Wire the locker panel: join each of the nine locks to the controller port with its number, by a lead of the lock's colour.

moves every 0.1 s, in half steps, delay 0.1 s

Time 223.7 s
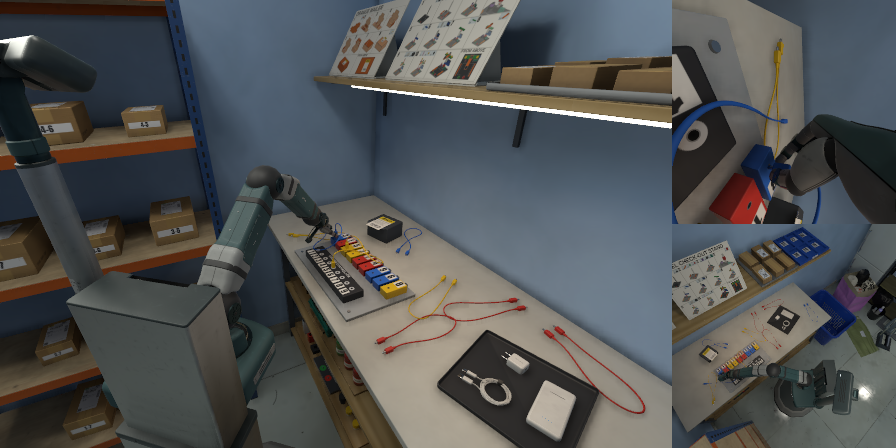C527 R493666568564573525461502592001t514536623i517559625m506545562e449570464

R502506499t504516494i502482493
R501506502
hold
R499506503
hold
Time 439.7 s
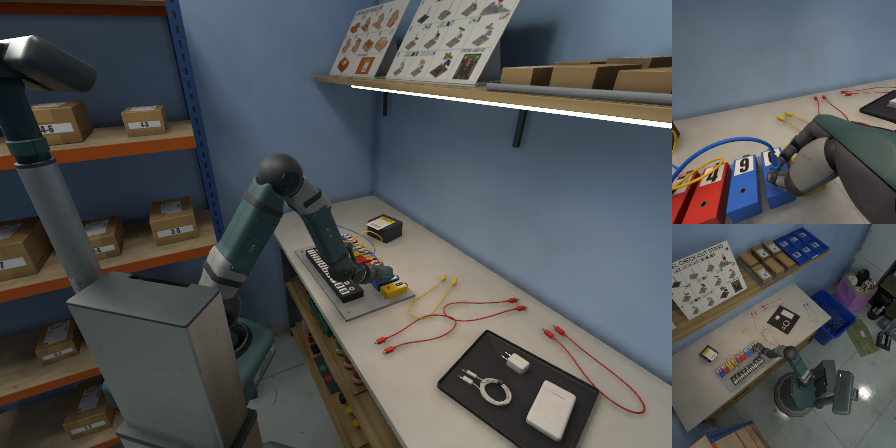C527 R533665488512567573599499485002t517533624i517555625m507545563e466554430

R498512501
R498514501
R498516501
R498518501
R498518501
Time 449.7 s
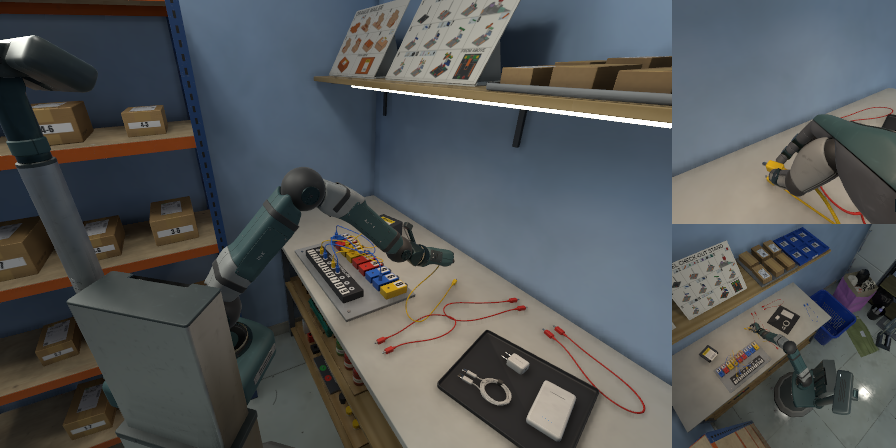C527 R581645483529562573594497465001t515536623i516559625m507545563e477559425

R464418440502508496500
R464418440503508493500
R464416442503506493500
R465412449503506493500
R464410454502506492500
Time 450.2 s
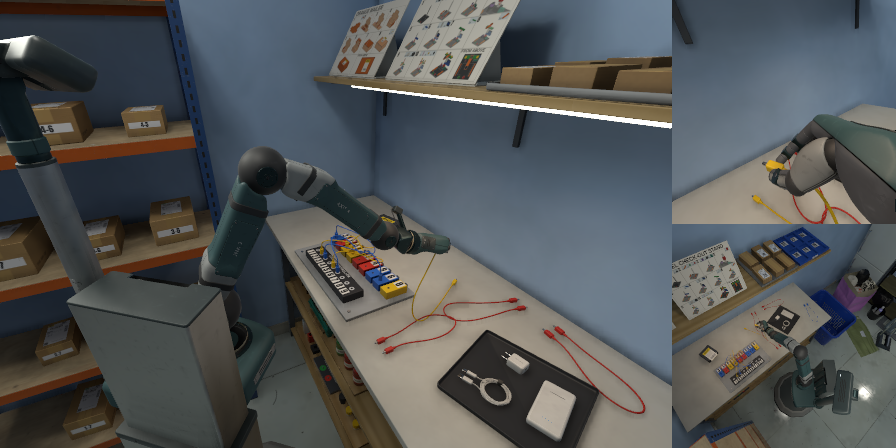C527 R573625468537559572591494459001t515536623i516559625m507545563e458545413

R465406463502504492500
R465404470504504491500
R465402475503502489500
R463402476503502489500
R463400479504502488500
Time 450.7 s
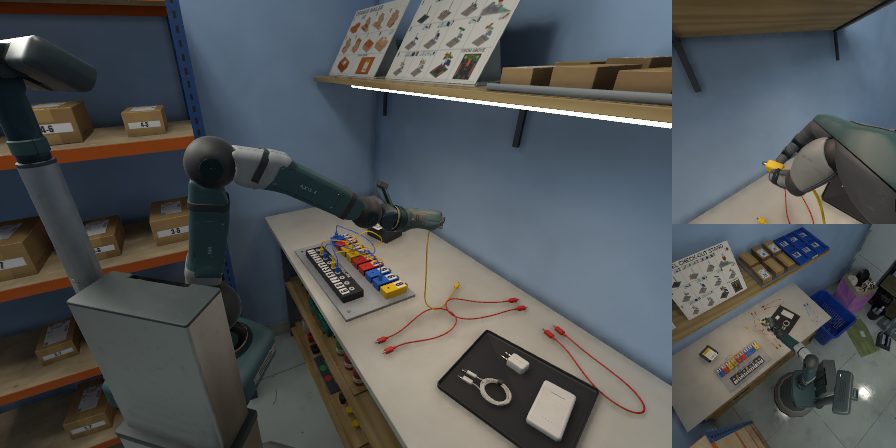C527 R562597457545553572588486455001t515536623i516559625m507545563e437539405

R466400479504502488500t503513496
R468400483504502488500
R474398488504500488500
R479396497503500486500
R486396504505498485500
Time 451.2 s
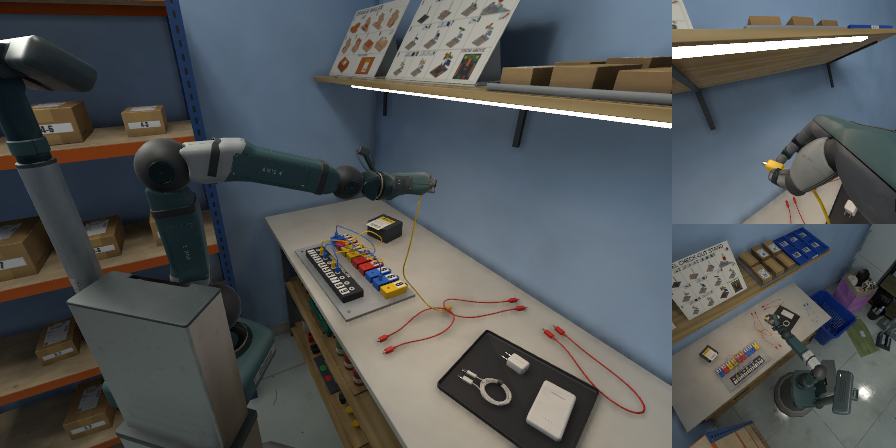C527 R553569451552544573585478453001t515536624i516559625m507545563e419538399

R491402508505498485500
R495408510506498487500
R495418510504498488500
R494432509503498489500
R495446508504498491500
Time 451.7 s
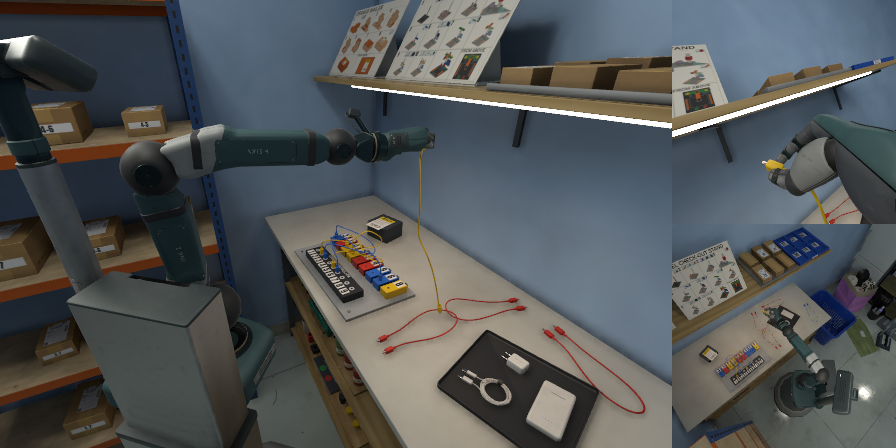C527 R551542453556535576583470453001t516536624i516559625m507545563e414539397

R499458506503498493500
R500472504502500496500
R499484503502500496500
R498492501
hold
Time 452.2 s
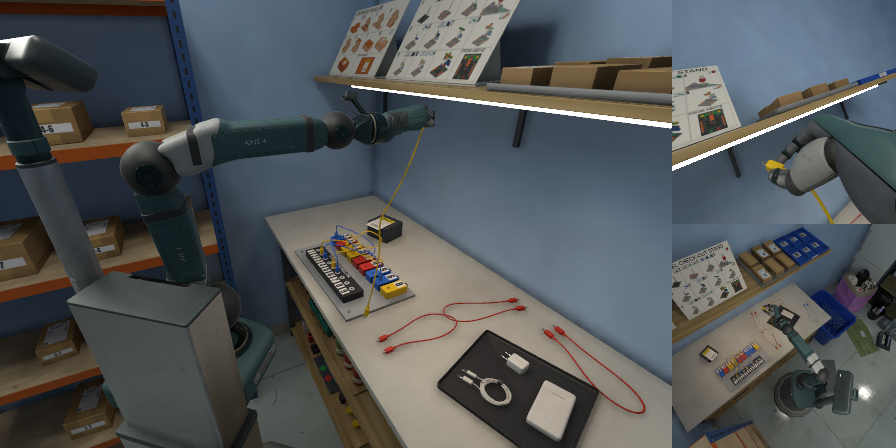C527 R550532455557530577581466453001t516536624i516559625m507545563e415539397

hold
hold
hold
hold
hold
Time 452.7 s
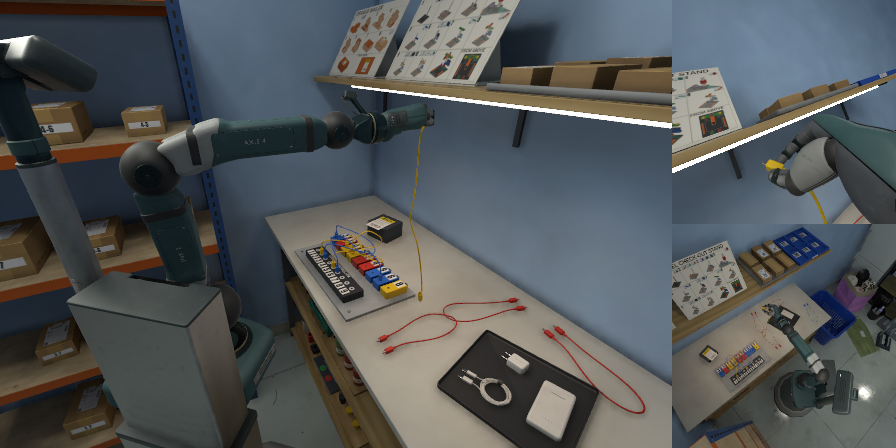C527 R550531455557529577581466453001t516536624i516559625m507545563e415539397

hold
hold
hold
hold
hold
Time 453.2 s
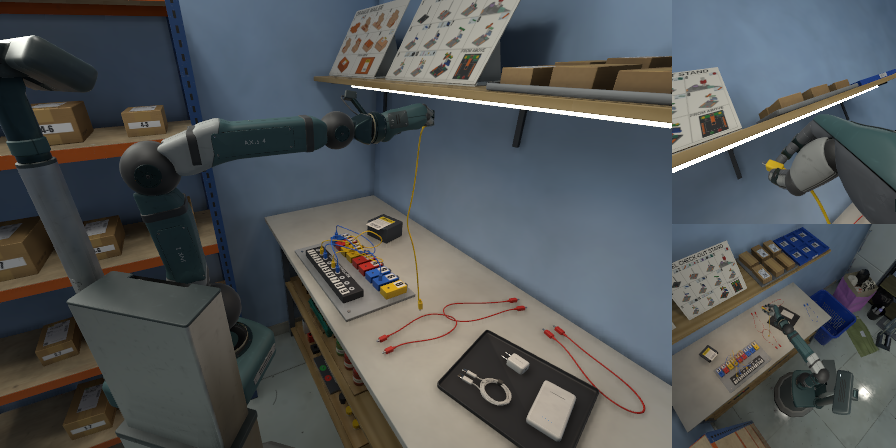C527 R550531455557529577581466453001t516536624i516559625m507545563e415539397

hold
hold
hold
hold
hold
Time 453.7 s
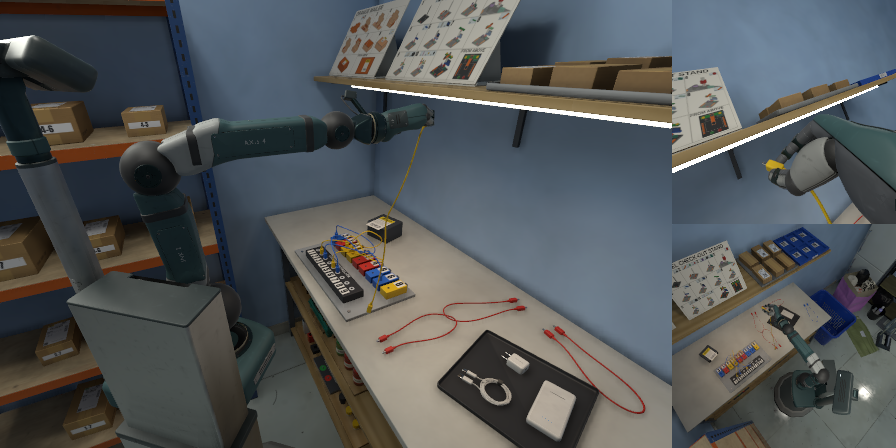C527 R550531455557529577581466453001t516536624i516559625m507545563e415539397

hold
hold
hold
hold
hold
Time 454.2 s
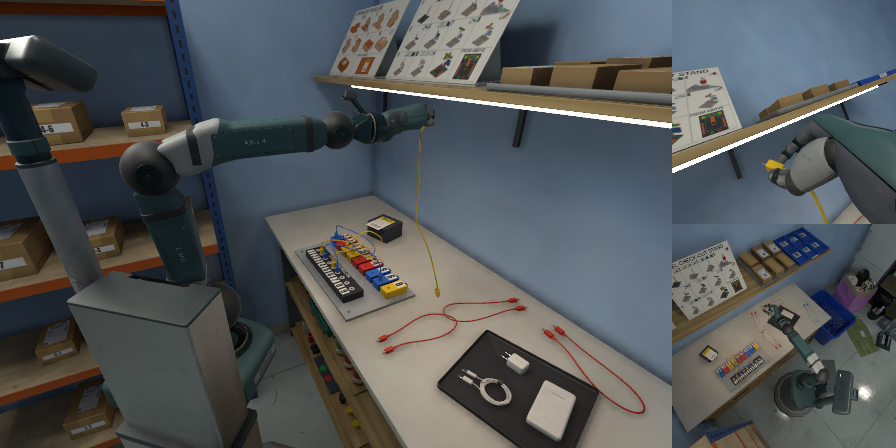C527 R550531455557529577581466453001t516536624i516559625m507545563e415539397

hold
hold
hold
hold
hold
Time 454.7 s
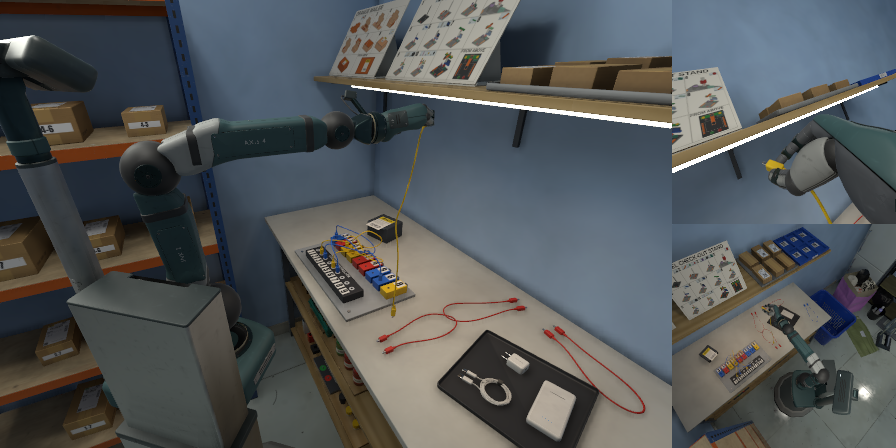C527 R550531455557529577581466453001t516536624i516559625m507545563e415539397

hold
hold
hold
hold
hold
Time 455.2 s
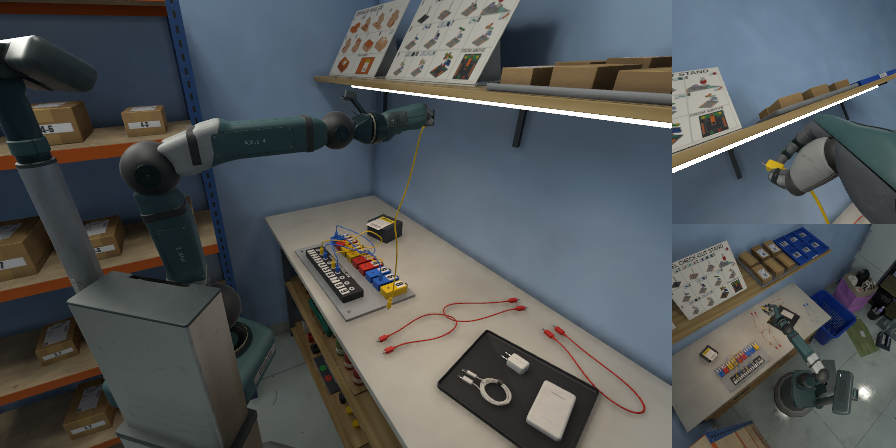C527 R550531455557529577581466453001t516536624i516559625m507545563e415539397

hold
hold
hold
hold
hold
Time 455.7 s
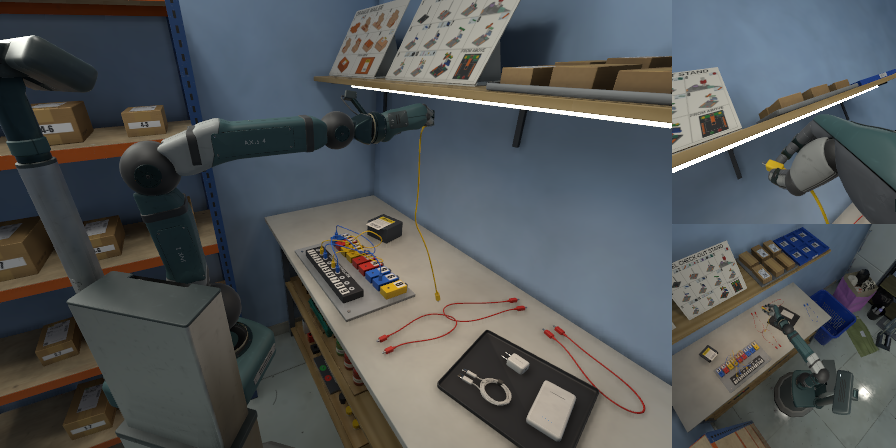C527 R550531455557529577581466453001t516536624i516559625m507545563e415539397

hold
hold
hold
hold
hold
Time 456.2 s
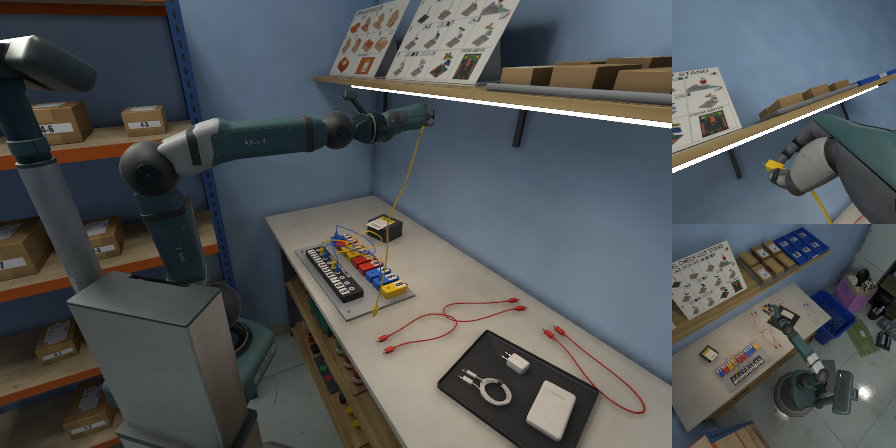C527 R550531455557529577581466453001t516536624i516559625m507545563e415539397

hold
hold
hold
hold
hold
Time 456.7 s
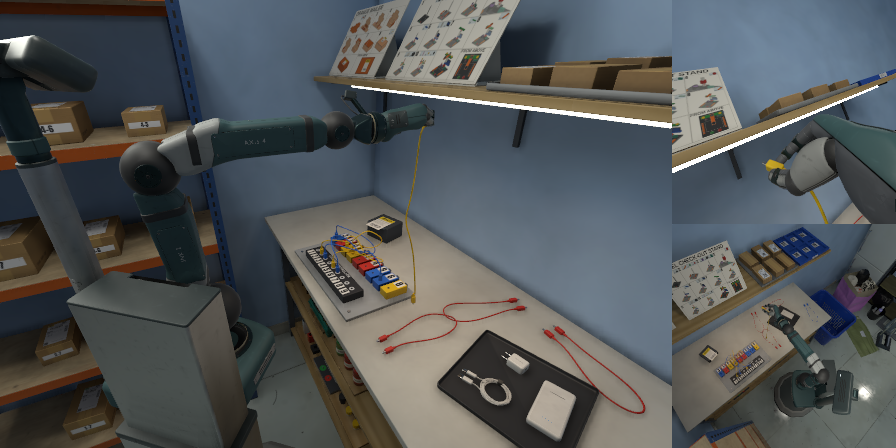C527 R550531455557529577581466453001t516536624i516559625m507545563e415539397

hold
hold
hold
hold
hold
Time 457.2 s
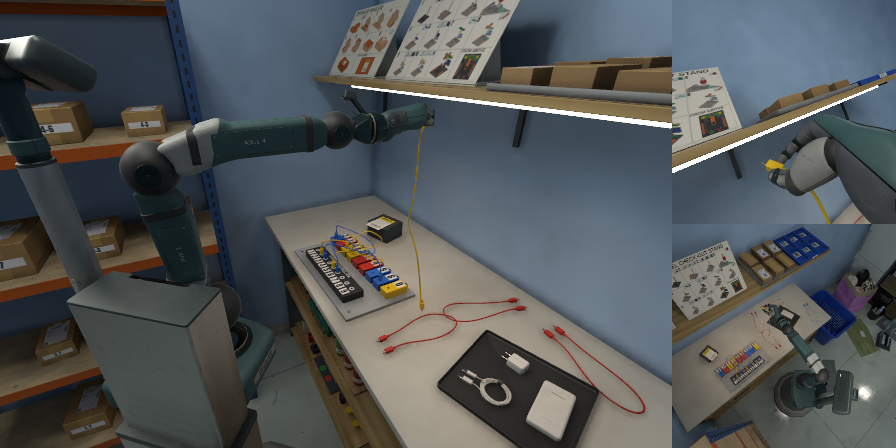C527 R550531455557529577581466453001t516536624i516559625m507545563e415539397

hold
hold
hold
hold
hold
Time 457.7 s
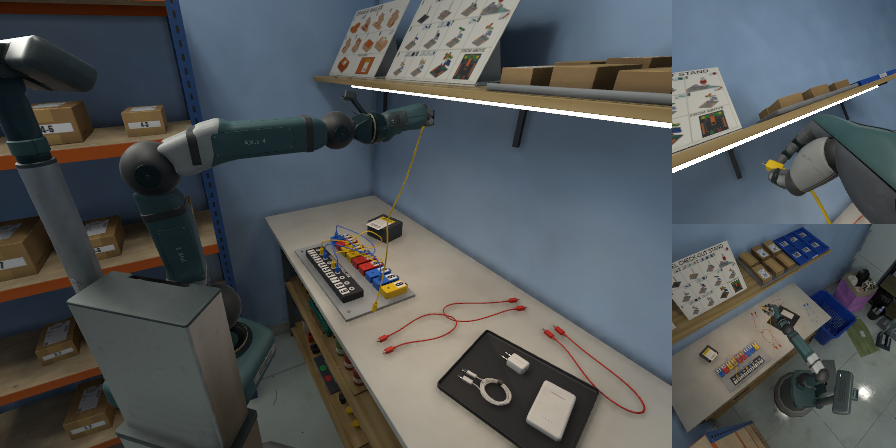C527 R550531455557529577581466453001t516536624i516559625m507545563e415539397

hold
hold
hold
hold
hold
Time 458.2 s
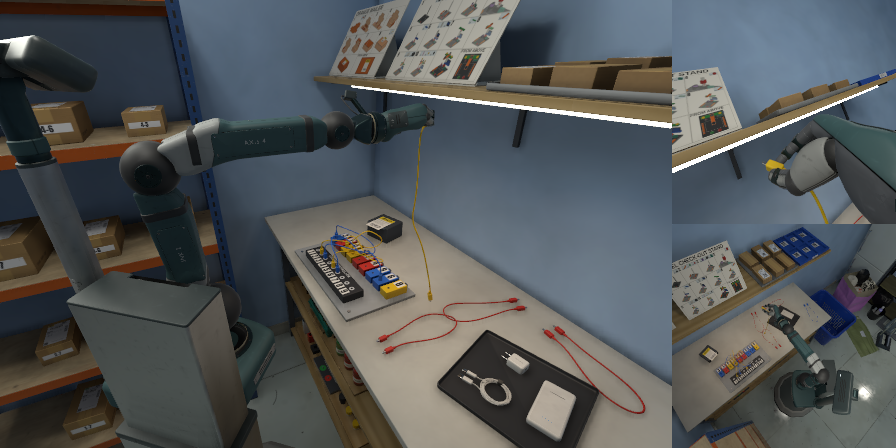C527 R550531455557529577581466453001t516536624i516559625m507545563e415539397

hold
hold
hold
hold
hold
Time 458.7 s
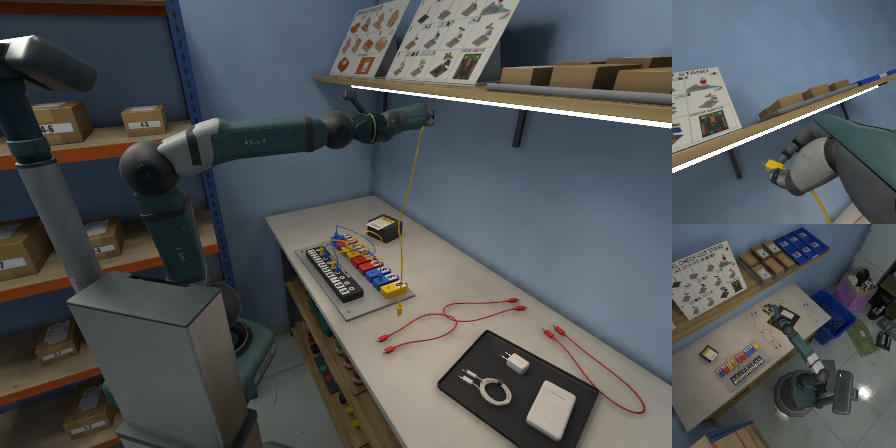C527 R550531455557529577581466453001t516536624i516559625m507545563e415539397

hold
R501502502498500501500
R502504503496500500500
R503508508492498498500
R503510512490498495500
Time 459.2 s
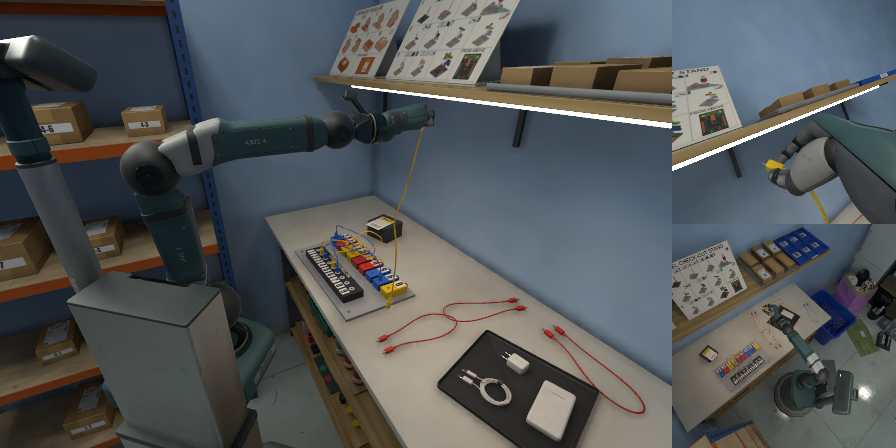C527 R550532455556531577582465454001t516536624i516559625m507545563e415539397

R505516516484496493500
R507520519480496491500
R509524525477494491500
R508526528473494491500
R509530532469494489500
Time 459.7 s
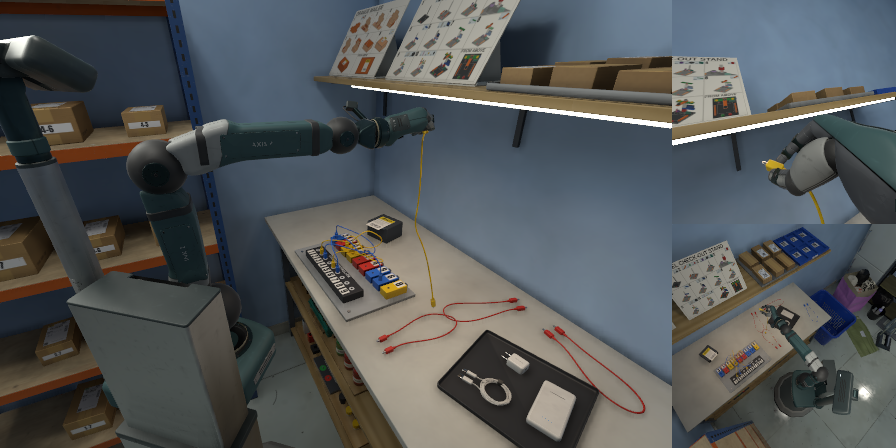C527 R552537459556539573580453463001t516536624i516559625m507545563e418538398

R510532534468492487500
R511532536467492485500
R511532536469492484500
R518532540469492484500
R530530547467492485500
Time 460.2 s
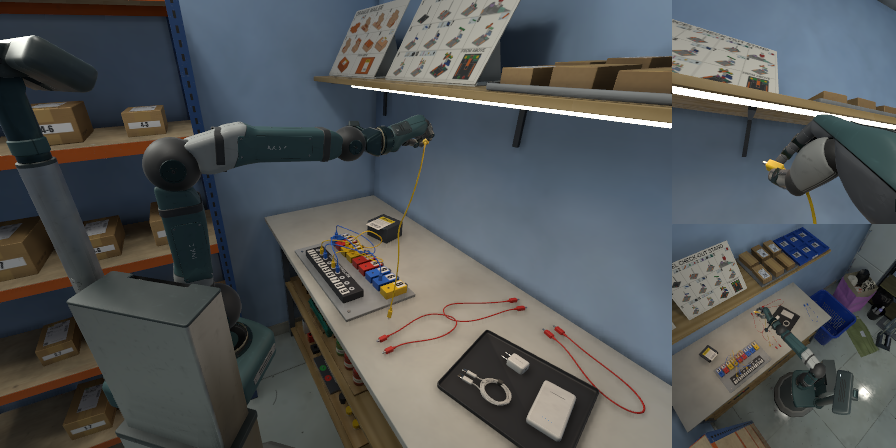C527 R554545467557551564575437483001t516536624i516559625m507545563e424538400

R547526556469492484500
R561522563470492486500
R571522568469492484500
R575520574470492483500
R572518577472492482500
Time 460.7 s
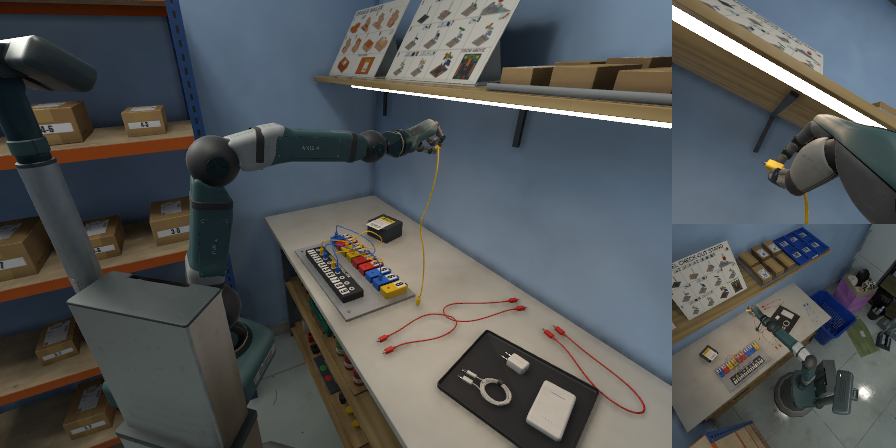C527 R569553483562561549565425512001t516535624i516559625m507545563e441540409

R566518582471492480500
R550518591472490482500
R532516600475488483500
R515512599478486483500
R505508594482488486500
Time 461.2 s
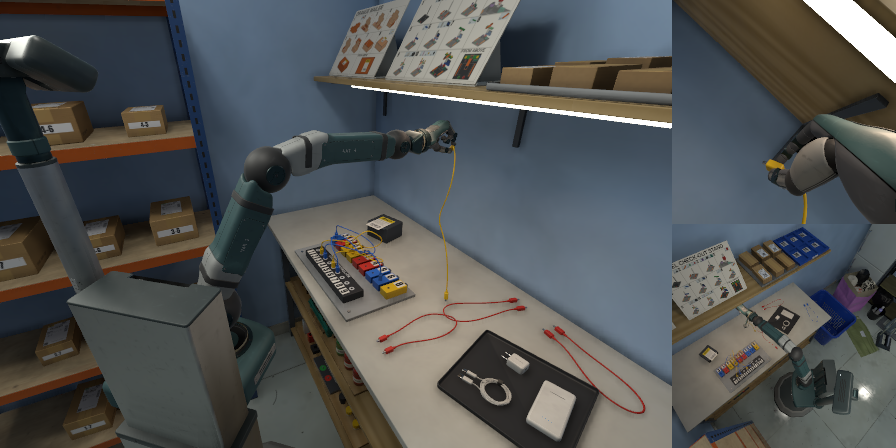C527 R585559506568562538550422538001t516535624i516559625m507545563e462550424

R501506584484488486500
R499506574486490490500
R499506558490492492500
R497504544493494493500
R499502529494496494500
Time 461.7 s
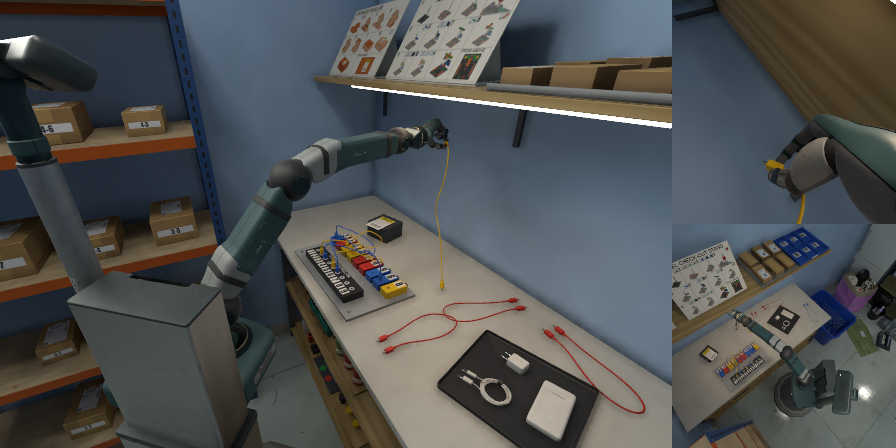C527 R586561527571561536537425554001t516535624i516559625m507545563e471560436

R499500517
R498500508
hold
hold
hold
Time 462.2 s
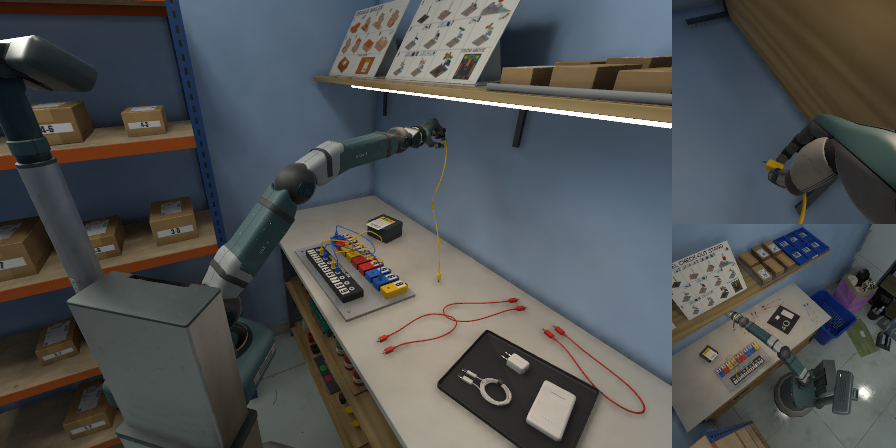C527 R586561531572560535534425557001t516535624i516559625m507545563e473563439

hold
hold
hold
hold
R500500500499500498500
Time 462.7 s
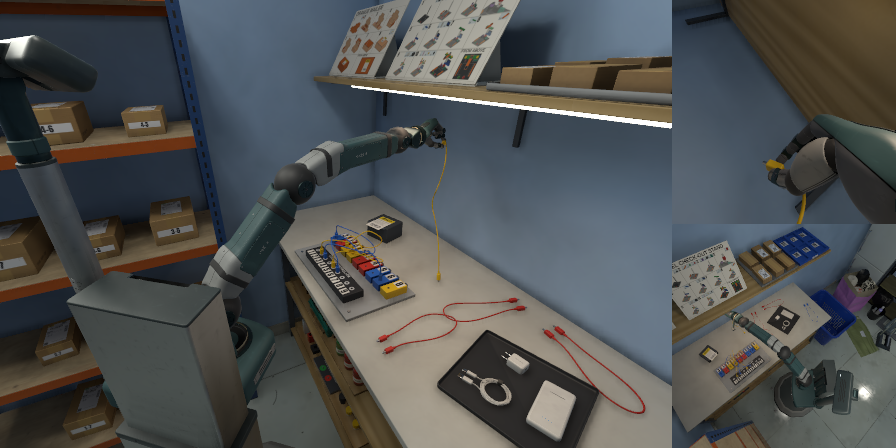C527 R586561531572560536534425557001t516535624i516559625m507545563e473563439

hold
R500500500500500500500
hold
hold
hold
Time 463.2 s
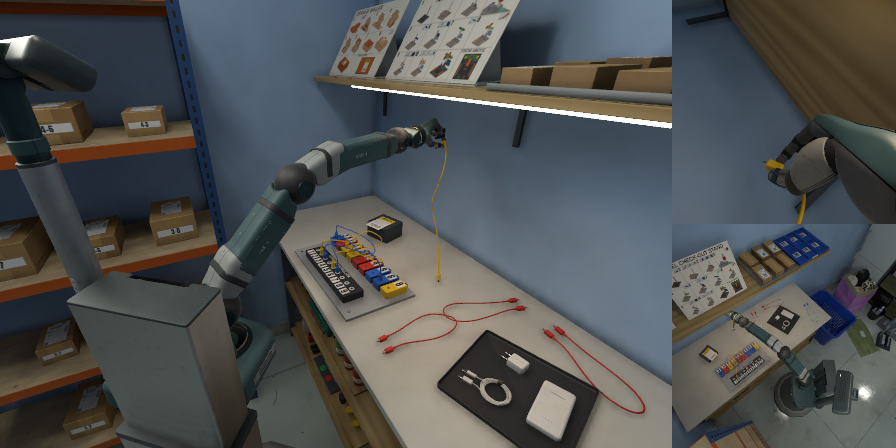C527 R586561531572560535534425557001t516535624i516559625m507545563e473563439

hold
hold
hold
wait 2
R496502505
R489508509498498501500
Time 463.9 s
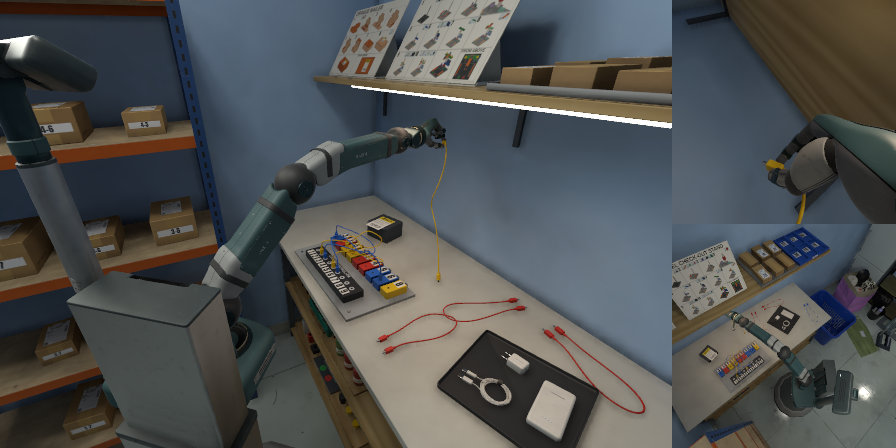C527 R586561531572560535534425557001t516535624i516559625m507545563e473563439

R479516516494496502500
R471524521492494503500
R458532527489492502500
R446544531486490504500
R436554533483488503500
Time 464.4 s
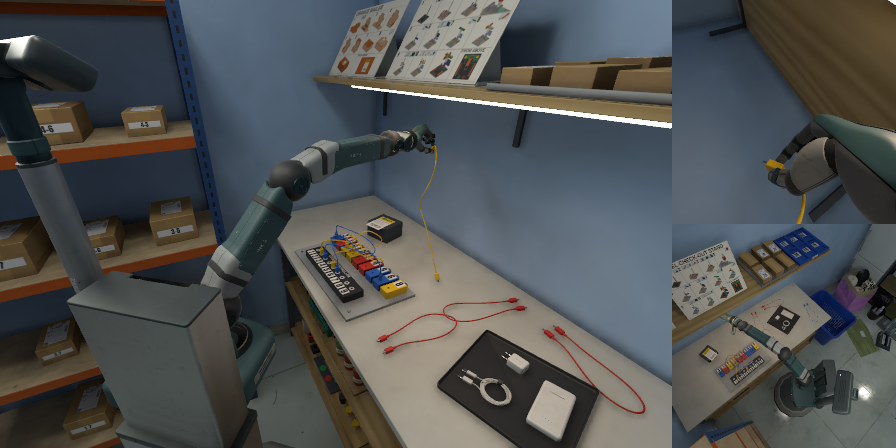C527 R578568537569563535532430564001t516535624i516559625m507545563e470561439

R429562533482488505500
R424570529482488505500
R422572523482486505500
R423576513481488503500
R422576504481488503500
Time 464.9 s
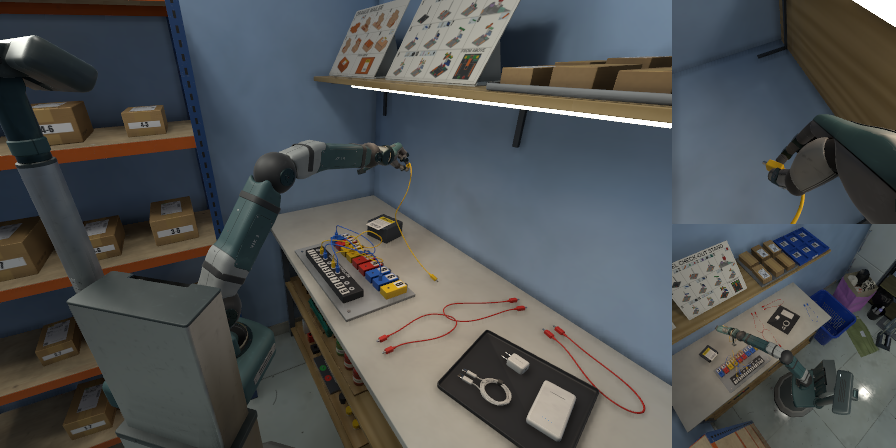C527 R558587544563571531526443578001t516535624i516559625m507545563e461555439

R422576492479488504500
R425574479479490504500
R427570466479490504500
R431566454479492504500
R435560442481492503500
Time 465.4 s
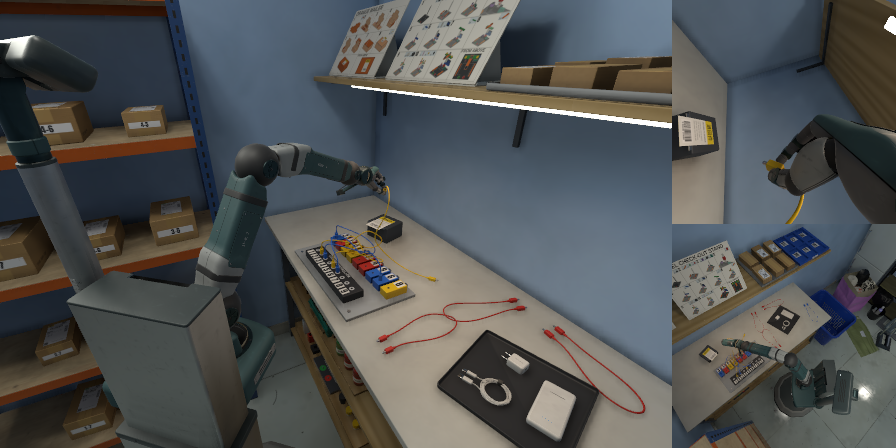C527 R538607538559577523518460590001t516535624i516559625m507545563e453549434

R440558434481494503500
R442554427479494504500
R443552425479494504500
R447550423479494504500
R450548420474494504500
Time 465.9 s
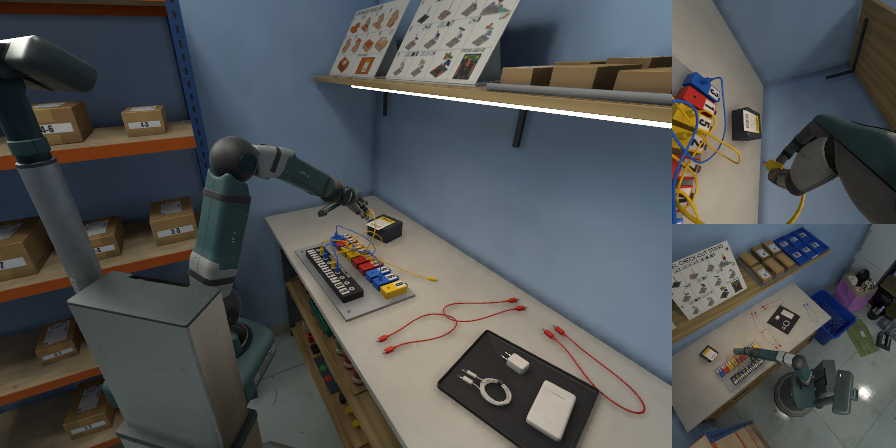C527 R522622521557581513513475596001t516536624i516559625m507545563e444543424

R452546417471492506500
R456542415470492505500
R458544415471492506500
R463550422471492506500
R474560443478494507500
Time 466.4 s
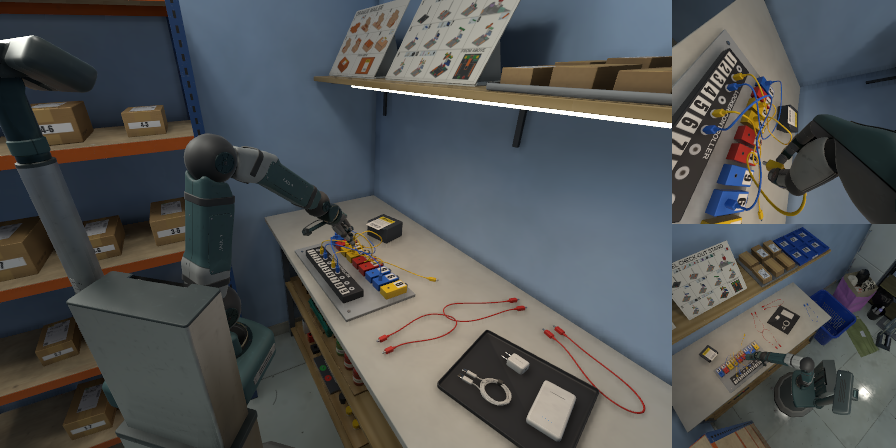C527 R508636495553585495506503600001t516536624i516559625m507545563e436539413

R485568465484496505500
R494570480490496504500
R498568489494498502500
R498558494497498502500
R498548497
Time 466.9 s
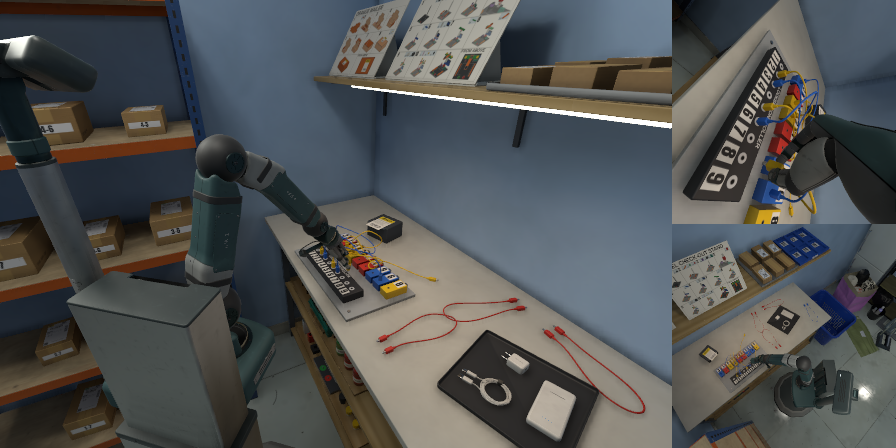C527 R504652488551585488502513599001t516536624i516559625m507545563e440541417

R499534498498500501500
R500520500t500513496
R500508500
hold
hold
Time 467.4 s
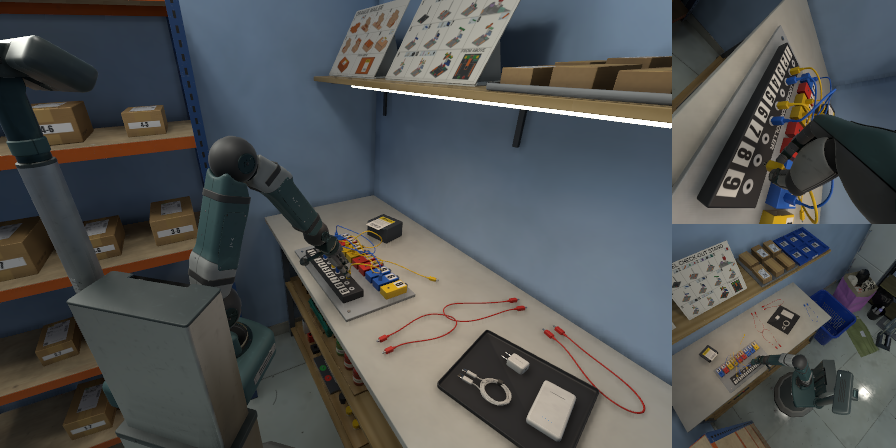C527 R504661487550585486501515599001t515536624i516559625m507545563e444543422

R500500500
hold
R499502503t503514495i502486495
R500504504
R500506504500498500500
R500508504
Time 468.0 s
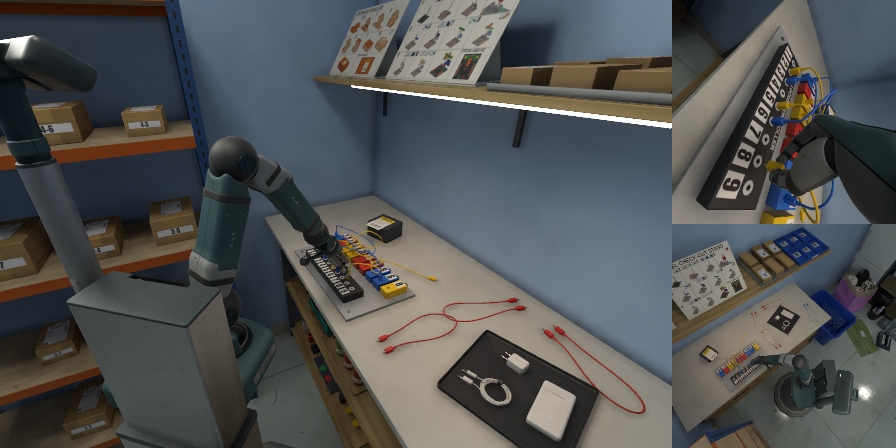C527 R504661488550585487501515599001t515536624i516559625m507545563e444543423

R499508503
R499508503
R498508501
R500508500
R499508498
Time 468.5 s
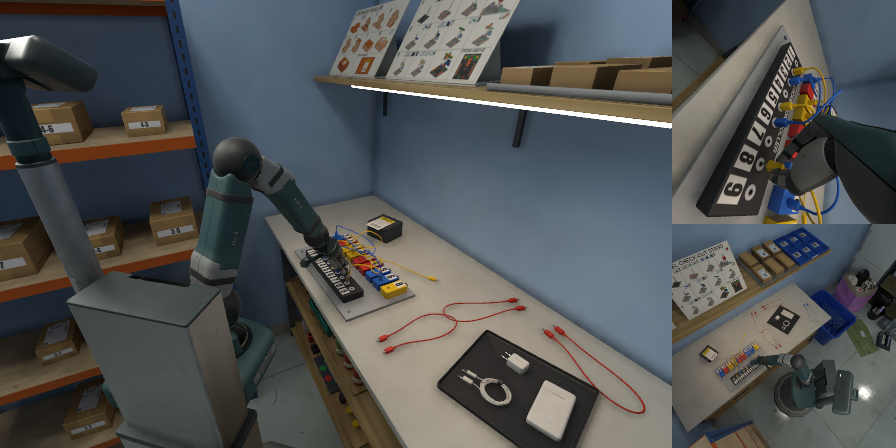C527 R504663488550585487500515599001t515536624i516559625m507545563e445544425

R499510498
R496512498501496494500
R494510494508490483500
R490508492513486475500
R487508491513486473500
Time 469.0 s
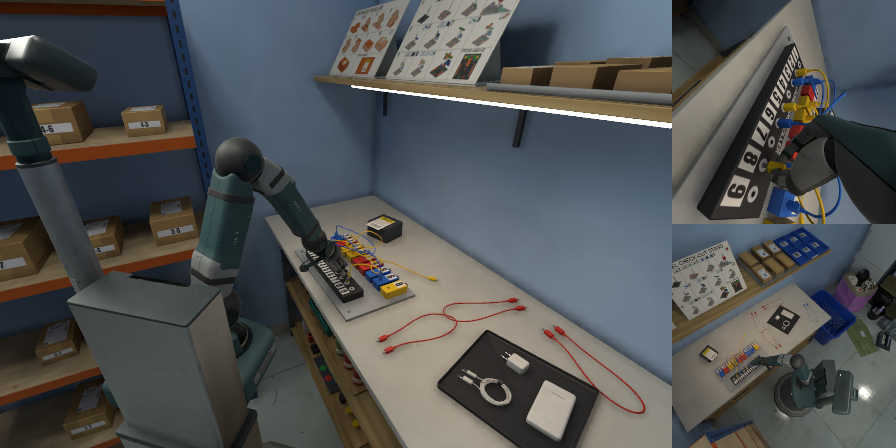C527 R504665488556582491498512599000t514536623i516559625m507545563e446544425

R489508493509488477500
R489506497t504513496
R493506500501496497500
R493504497
R497504495
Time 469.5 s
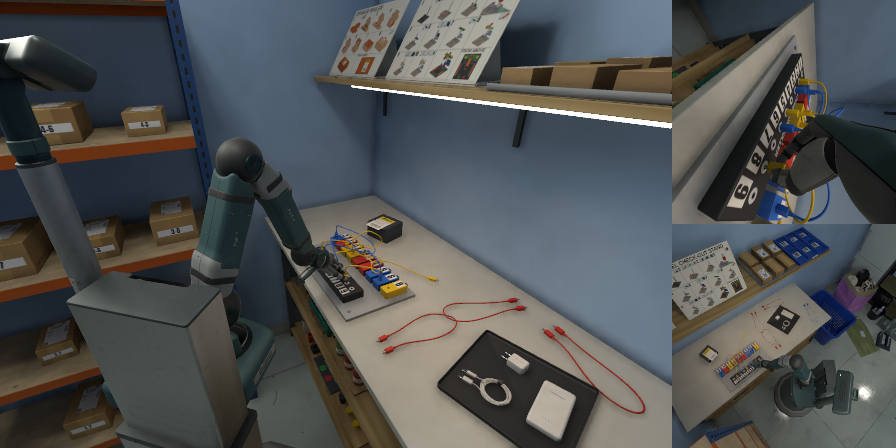C527 R501665488568573502491506599001t515536623i516559625m507545563e446544426

R501504494500502500500
R504504495
R506506498
hold
hold
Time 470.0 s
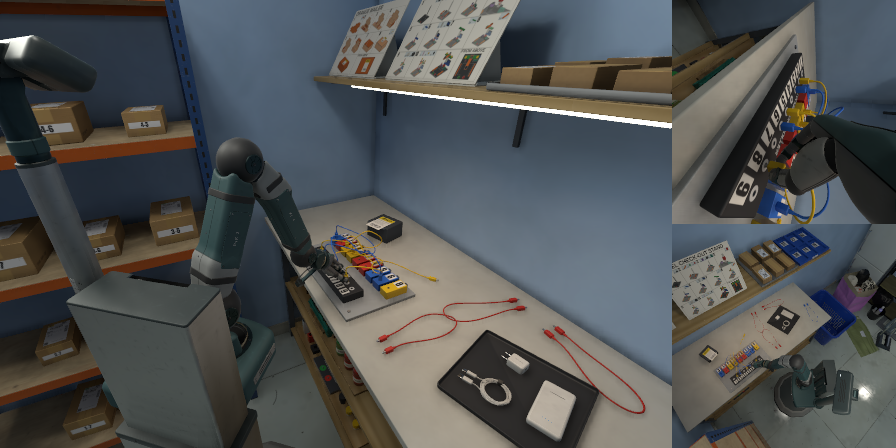C527 R502665487569573502491505599001t515536624i516559625m507545563e446544426

R502506499
hold
hold
hold
R499506498t504521492i504478491
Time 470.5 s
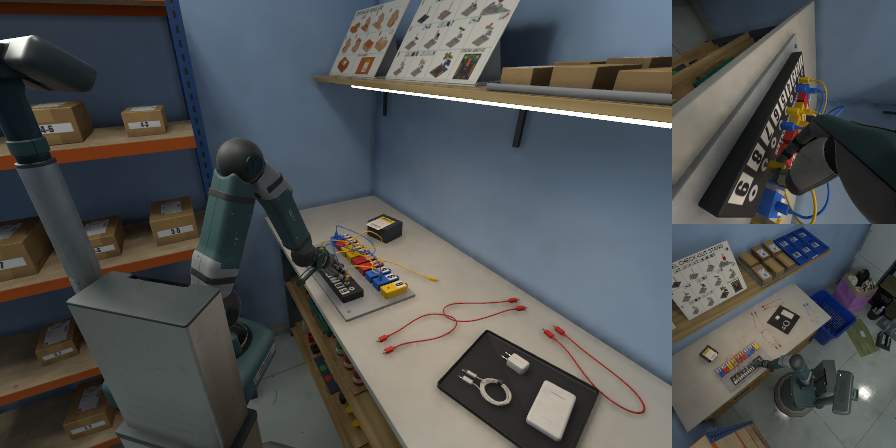C527 R502665487569573502491505599001t515536624i516559625m507545563e446544426

Rt505524490i505476489
Rt505525489i505474488
R500506496
R500508496
R501512497
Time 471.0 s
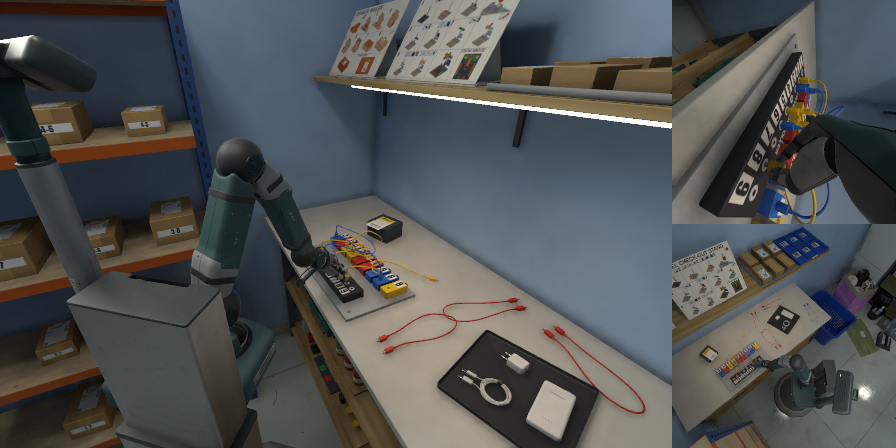C527 R502665487569573502491505599000t515537623i516558625m507545563e446544426

R502514496499502503500
R502516496
R502520496
R501520494
R503522493t504524489
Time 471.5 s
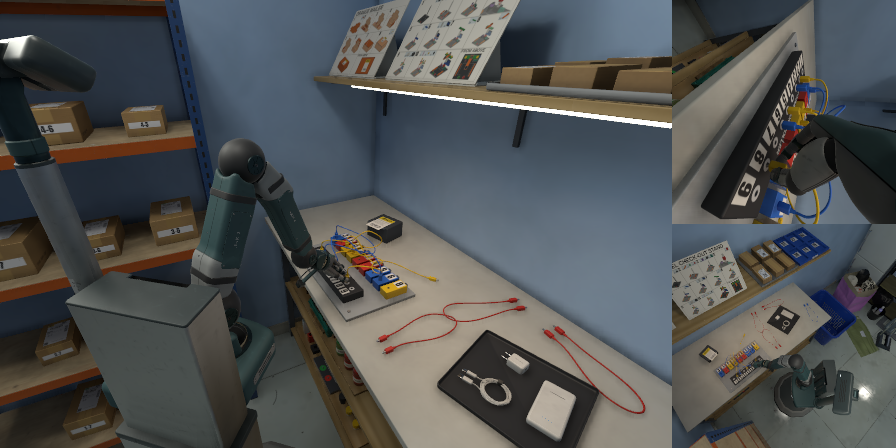C527 R502666487569573502492504600000t514537623i516559625m507545563e447545427

R503524493497500502500
hold
hold
hold
R501506497t502512496i502486495
R502502499t500500501i500499500
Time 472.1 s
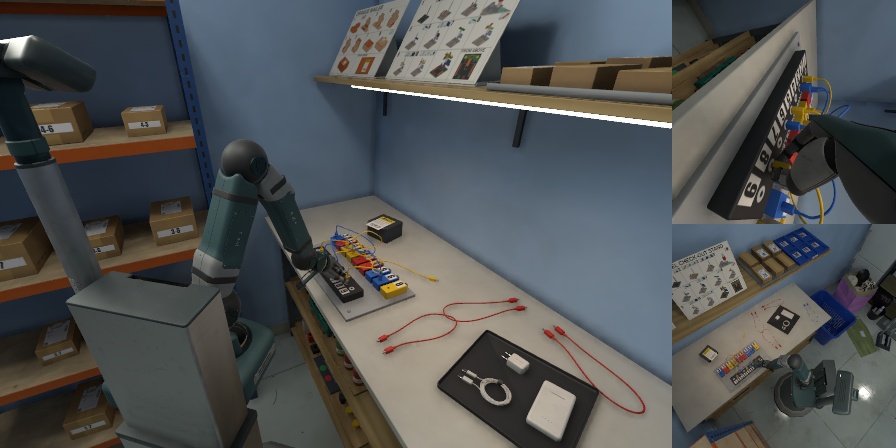C527 R502668487569573502492505600000t514538623i516559625m507545563e448546428

R502502499t500498500i500502500
R500500500t500496500i500504500
Rt500497499
hold
R502496499t501497500m500500502
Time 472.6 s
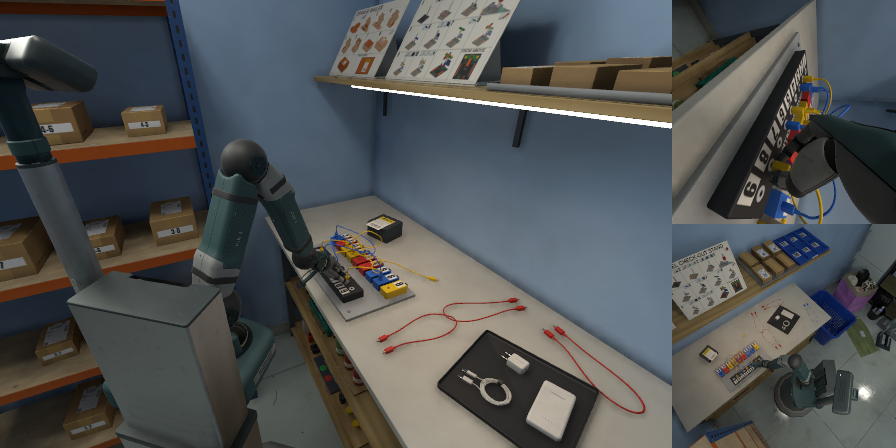C527 R502667487568573501492506600005t514534623i516563625m507545563e448545428

R503492501t501497501m500500504
R503490501t501497501m500499504
R503490501t501498501m500499507
Rm500500505
hold
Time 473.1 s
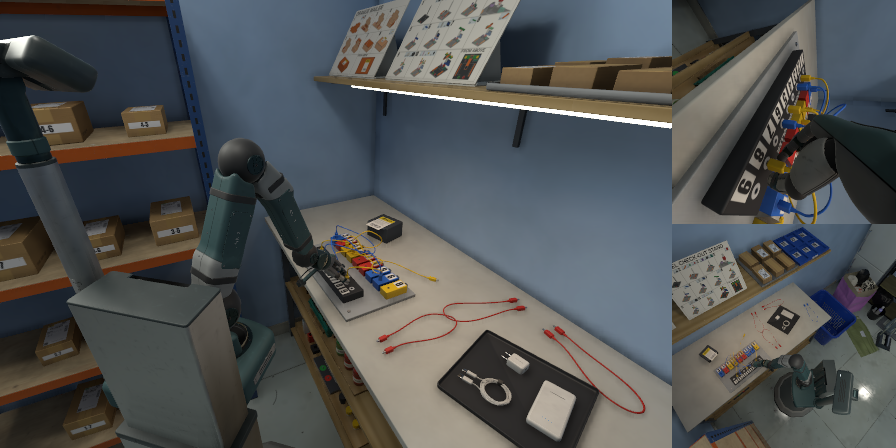C527 R503666487568573501492506600009t514531624i516564625m507544567e447544426

Rt500499500m500500502
Rm500500502
Rt500504500i500495500m500499503
hold
Ri500495500
Rt500504501i500499500
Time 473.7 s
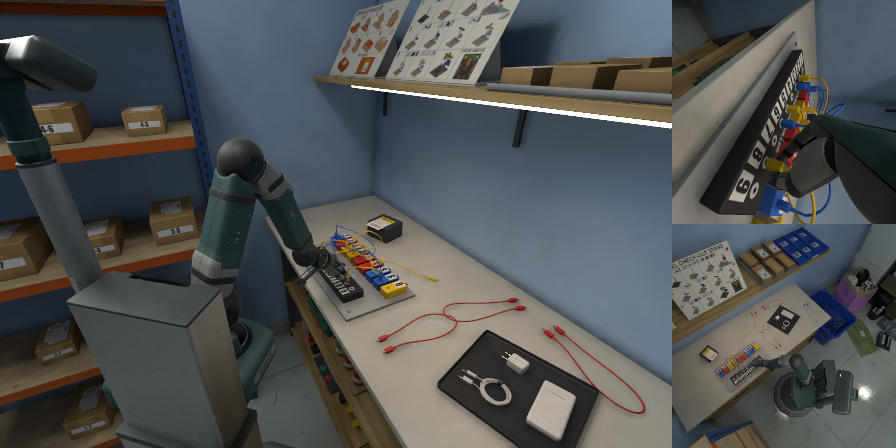C527 R503665487568573501492506600004t515533624i515561626m507543574e447544426

R500500500t500503500
Rt500504500
Rt500505498i501494498
Rt501514495i502484494m500500498
R498500501t503523490i505475489m500500497
Rt503527488i505472487m500500497
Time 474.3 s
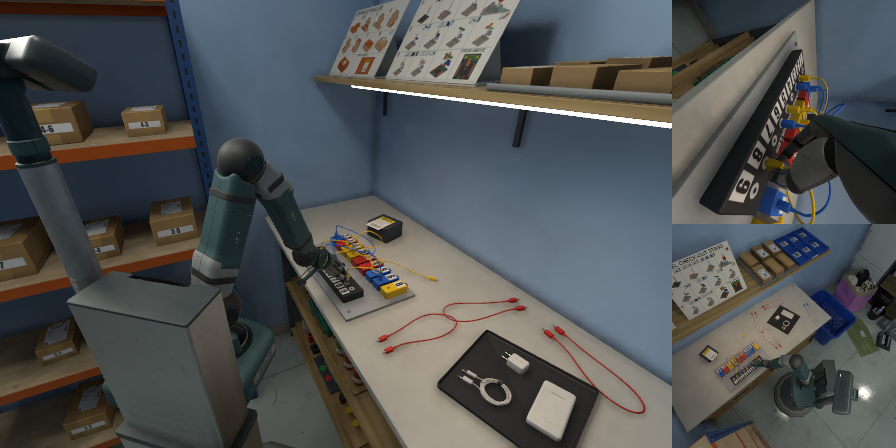C527 R503665487568573501492506600000t515536624i516559625m507543573e447544426

Rm500500497
Rm500500497
R499504498m500500497
R501506497m500500497
R501510497
